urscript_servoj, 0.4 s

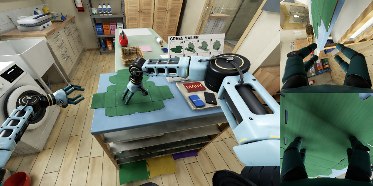R joints 101 26 -110 81 -83 66 118, 576 -99 898, 19 9 -98, -42 91 1, 112, tips 18 -68 130, 19 65 131, -19 66 131, -19 -66 131. L joints 46 36 -34 57 -68 55 106, 678 216 904, 53 -77 -35, -20 29 -94, 46, tips 19 31 131, 19 -31 131, -19 -31 131, -19 31 131. Torso joints 651. Base. Camera 133 -21 1355, 70 -18 -70, -25 -97 0
servoj([1.7605, 0.4606, -1.9219, 1.4084, -1.4502, 1.1482, 2.0573]) # right
rq_move(0) # right
set_thumb([0.018, -0.068, 0.130]) # right
set_index([0.019, 0.065, 0.131]) # right
set_middle([-0.019, 0.066, 0.131]) # right
set_ring([-0.019, -0.066, 0.131]) # right
servoj([0.8105, 0.6276, -0.5931, 1.0007, -1.1919, 0.9557, 1.8566]) # left
rq_move(151) # left
set_thumb([0.019, 0.031, 0.131]) # left
set_index([0.019, -0.031, 0.131]) # left
set_middle([-0.019, -0.031, 0.131]) # left
set_ring([-0.019, 0.031, 0.131]) # left
set_torso([0.651])
set_base([0.000, 0.000, 0.0000])

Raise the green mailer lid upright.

servoj([1.7646, 0.4349, -1.9308, 1.4885, -1.4848, 1.1328, 2.1281]) # right
rq_move(12) # right
set_thumb([0.019, -0.063, 0.132]) # right
set_index([0.019, 0.066, 0.131]) # right
servoj([0.8139, 0.6257, -0.5936, 0.9956, -1.1920, 0.9577, 1.8560]) # left
rq_move(150) # left
set_thumb([0.019, 0.030, 0.131]) # left
set_base([0.000, 0.000, 0.0001])
